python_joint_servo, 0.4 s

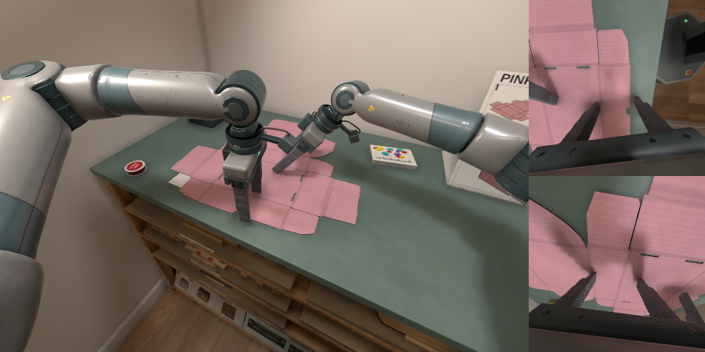R joints 91 20 -87 83 -79 60 -19, 694 77 19, 10 56 -82, -98 18 0, 95. L joints 101 36 -90 124 98 -90 -6, 493 127 28, 6 0 -100, -100 6 -6, 80. Torso joints 549. Base. Head 12 40. Camera 137 17 424, 75 16 -65, 21 -98 0
right.servo_j([1.586, 0.344, -1.515, 1.448, -1.381, 1.047, -0.327])
right.gripper.move(0.095)
left.servo_j([1.771, 0.623, -1.567, 2.157, 1.707, -1.577, -0.100])
left.gripper.move(0.080)
torso.move(0.549)
base.move(0.000, 0.000, 0.000)
head.move(0.211, 0.700)

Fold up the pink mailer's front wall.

right.servo_j([1.569, 0.337, -1.524, 1.439, -1.392, 1.036, -0.334])
left.servo_j([1.745, 0.620, -1.580, 2.148, 1.676, -1.566, -0.108])
